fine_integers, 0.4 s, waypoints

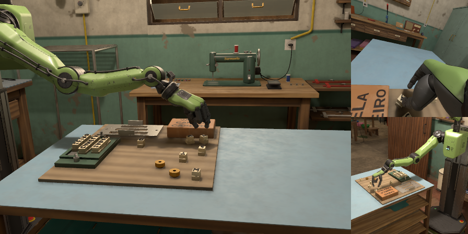R 777 -321 75, 30 16 -94, 79 -59 16, 13, tips 15 27 124, 15 67 125, 7 43 74, -10 40 66. Base. Camera 680 -1387 407, 1 96 -27, 100 -2 -3
77724,-32099,7521,27513,14136,5443,1282,1455,2704,12408,1500,6659,12533,664,4313,7365,-1008,4013,6566,0,0,0

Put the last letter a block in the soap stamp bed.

78553,-31953,3623,27430,14416,5438,1279,1478,2778,12409,1500,6589,12512,657,4326,7333,-1010,4011,6516,3,0,-6
